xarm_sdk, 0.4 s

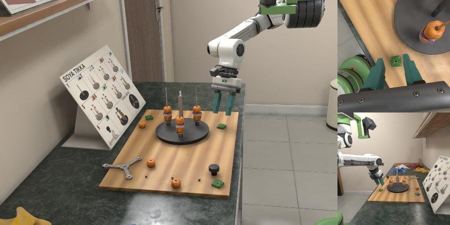R 583 17 899, 14 38 -92, 94 -35 0, 39. Base. Camera 475 1347 1494, 20 -89 -41, -98 -20 -6
arm.set_servo_cartesian([583.5, 16.9, 898.9, 179.9, -23.7, 69.8])
arm.set_gripper_position(354)
base.move(0.0, 0.0, 0.0)

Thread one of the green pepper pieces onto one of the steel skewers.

arm.set_servo_cartesian([584.7, 15.0, 875.6, 179.9, -23.7, 68.5])
base.move(0.1, 0.0, 0.0)
